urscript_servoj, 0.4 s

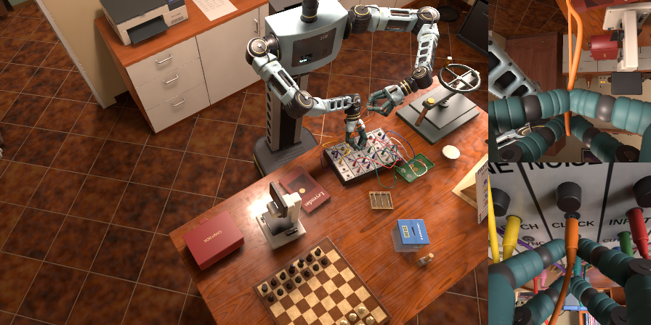R joints 66 -12 -115 78 30 -81 24, 436 112 858, 64 -5 -76, 8 100 0, 3, tips 19 -8 130, 19 11 131, -19 6 132, -19 -4 132. L joints 85 69 -92 111 -37 56 15, 426 115 1117, -7 -86 -50, 100 -8 0, 0, tips 19 5 109, 19 -6 108, -19 -7 129, -19 6 129. Torso joints 781. Base. Camera 1139 -650 2265, -51 14 -85, 37 93 -6
servoj([1.1567, -0.2030, -2.0008, 1.3569, 0.5239, -1.4115, 0.4226]) # right
rq_move(247) # right
set_thumb([0.019, -0.008, 0.130]) # right
set_index([0.019, 0.011, 0.131]) # right
set_middle([-0.019, 0.006, 0.132]) # right
set_ring([-0.019, -0.004, 0.132]) # right
servoj([1.4868, 1.2098, -1.6010, 1.9292, -0.6451, 0.9733, 0.2685]) # left
rq_move(255) # left
set_thumb([0.019, 0.005, 0.109]) # left
set_index([0.019, -0.006, 0.108]) # left
set_middle([-0.019, -0.007, 0.129]) # left
set_ring([-0.019, 0.006, 0.129]) # left
set_torso([0.781])
set_base([0.000, 0.000, 0.0000])

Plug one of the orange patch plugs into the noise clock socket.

servoj([1.1573, -0.2030, -2.0000, 1.3556, 0.5249, -1.4102, 0.4206]) # right
rq_move(255) # right
set_thumb([0.019, 0.003, 0.125]) # right
set_index([0.019, -0.009, 0.121]) # right
set_middle([-0.019, -0.016, 0.120]) # right
set_ring([-0.019, 0.018, 0.119]) # right
set_thumb([0.019, -0.008, 0.097]) # left
set_index([0.019, 0.012, 0.089]) # left
set_middle([-0.019, -0.003, 0.128]) # left
set_ring([-0.019, 0.003, 0.128]) # left
set_base([0.000, 0.000, 0.0003])
